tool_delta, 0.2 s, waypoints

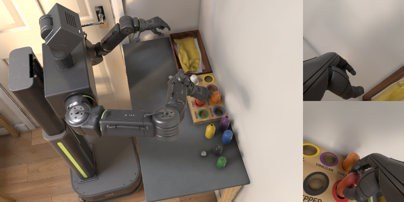R 158 1232 770, 8 99 15, 99 -6 -10, 28, tips 13 17 104, 20 56 105, 5 59 105, -8 36 47, -18 35 43. L 0 1115 1085, 60 79 12, -77 62 -15, 17, tips 12 -19 105, 13 -61 106, 5 -36 62, -8 -34 55, -18 -33 50. Base. Camera 1311, -5 85 52, 100 6 0

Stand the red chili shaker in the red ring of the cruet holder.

R499500507500500500485t501515496i499493498m500491497r500500500l500500500 L500500500500500500501t500500500i500499501m500500499r500500499l500500499 B500500500
